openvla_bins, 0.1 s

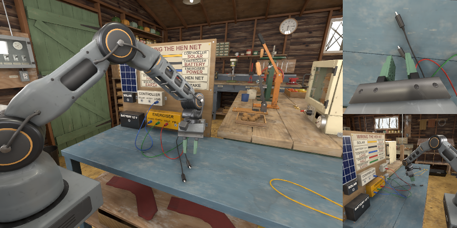R 73 139 629, -6 100 -5, -98 -5 20, 27. Base. Camera 375, -1 -96 -28

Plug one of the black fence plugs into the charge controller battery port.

126 128 128 128 111 123 73 128 128 128
